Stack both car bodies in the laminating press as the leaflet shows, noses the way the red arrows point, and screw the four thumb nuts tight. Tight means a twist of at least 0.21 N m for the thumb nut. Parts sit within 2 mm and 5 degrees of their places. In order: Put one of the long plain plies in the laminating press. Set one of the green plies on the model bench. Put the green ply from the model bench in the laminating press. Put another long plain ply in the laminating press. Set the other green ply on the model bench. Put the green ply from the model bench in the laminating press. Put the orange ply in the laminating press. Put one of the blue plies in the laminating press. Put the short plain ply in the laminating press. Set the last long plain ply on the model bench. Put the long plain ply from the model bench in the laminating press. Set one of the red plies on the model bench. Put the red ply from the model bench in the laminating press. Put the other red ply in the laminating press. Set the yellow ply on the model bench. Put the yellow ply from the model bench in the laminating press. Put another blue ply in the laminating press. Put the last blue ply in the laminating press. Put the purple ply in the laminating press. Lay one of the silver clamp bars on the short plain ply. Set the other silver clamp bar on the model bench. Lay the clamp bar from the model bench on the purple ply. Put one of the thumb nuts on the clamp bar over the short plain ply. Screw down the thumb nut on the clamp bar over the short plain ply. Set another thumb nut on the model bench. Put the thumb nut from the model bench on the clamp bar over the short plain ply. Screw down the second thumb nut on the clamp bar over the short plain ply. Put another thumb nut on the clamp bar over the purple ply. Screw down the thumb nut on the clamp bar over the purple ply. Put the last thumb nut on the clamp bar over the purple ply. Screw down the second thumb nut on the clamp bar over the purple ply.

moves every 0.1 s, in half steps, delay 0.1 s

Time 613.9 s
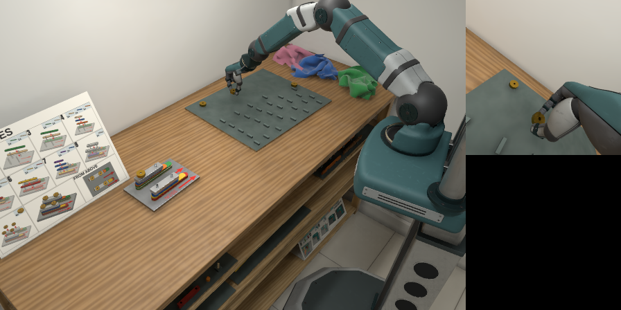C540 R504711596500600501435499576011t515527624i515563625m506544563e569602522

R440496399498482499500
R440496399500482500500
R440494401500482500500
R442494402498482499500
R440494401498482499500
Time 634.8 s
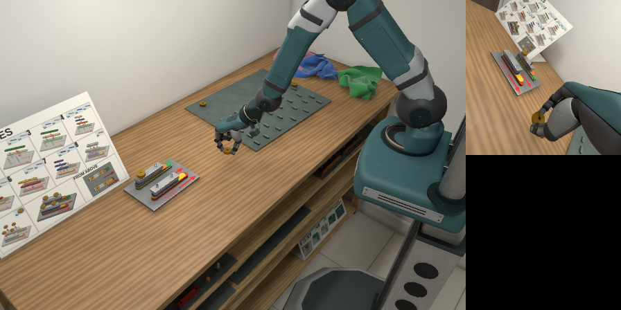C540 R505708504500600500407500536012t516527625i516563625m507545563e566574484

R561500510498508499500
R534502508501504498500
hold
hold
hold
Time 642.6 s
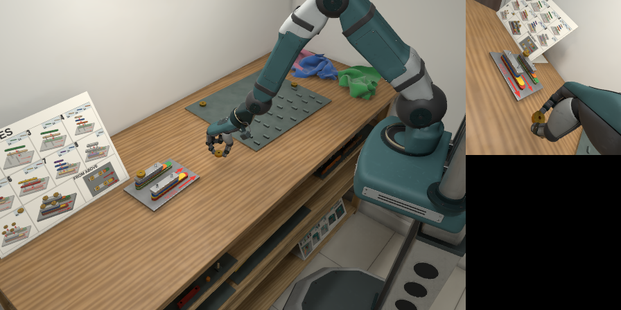C540 R490710503501600500405501532011t515528624i515564625m506545563e559580484

R385488484499492502500
R385488484499492502500
R385488484499492502500
R388488483499492502500
R390488484501494503500
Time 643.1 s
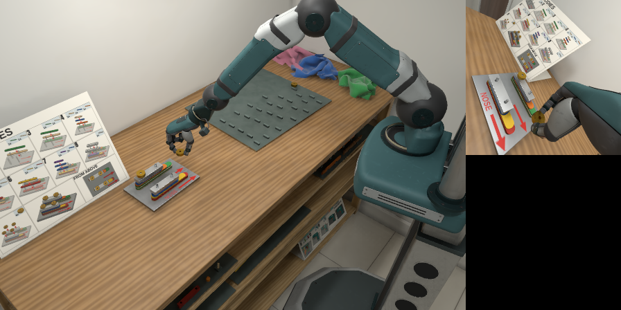C540 R460707500501600500403501525011t515528624i515564625m506545563e549592481

R403490488501494503500
R424492490
R451496492499498502500
R477498497
hold
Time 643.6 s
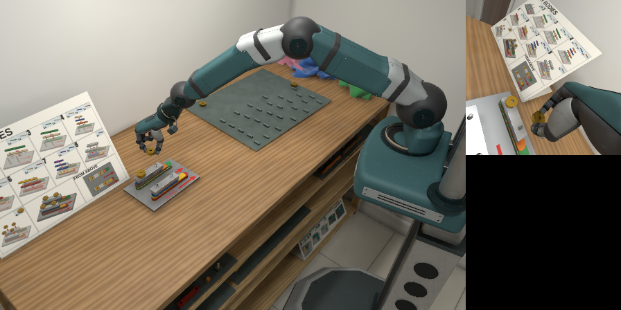C540 R442706498501600500402501522011t515528624i515564625m506545563e543604480

R500498500
hold
R500506500
R499520502
R499528502
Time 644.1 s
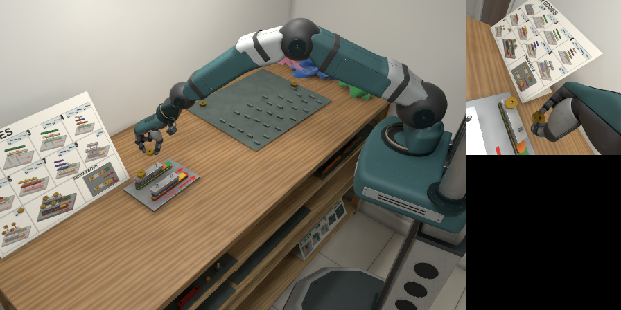C540 R442707498500600500402500522011t515528624i515564625m506545563e542605480

R500528500
R500520500
R500508500
hold
hold
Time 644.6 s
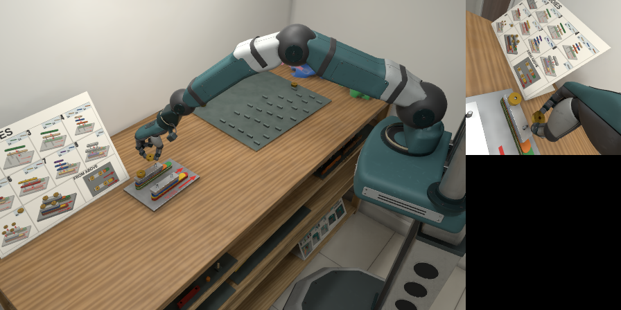C540 R442711498500600500402500522011t515528624i515564625m506545563e541608480

R500500500
R500504500
R502506501
R502506501
R500506500
R500506500
R500506500
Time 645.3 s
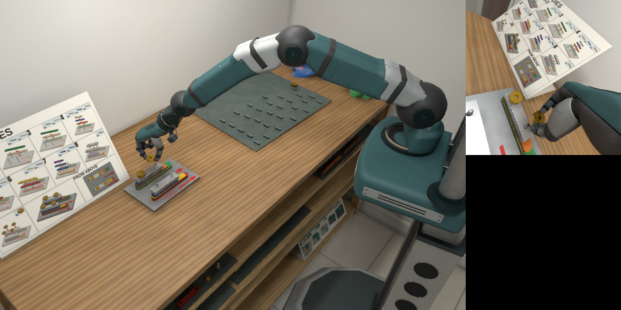C540 R442713498500600500402500522011t515528624i515564625m506545563e541609480

R500504500
R500504500
R500504500
R500506500
hold
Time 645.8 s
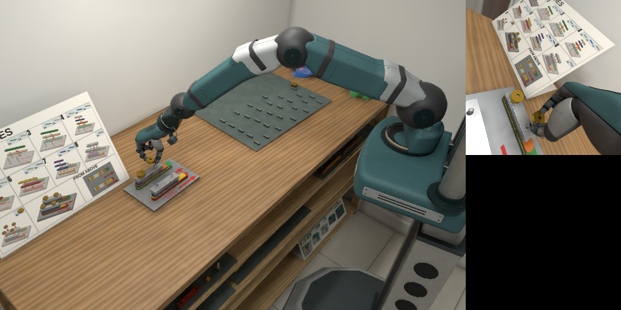C540 R442714498500600500402500522011t515528624i515564625m506545563e541610480

R502502501
R502502501
hold
hold
hold
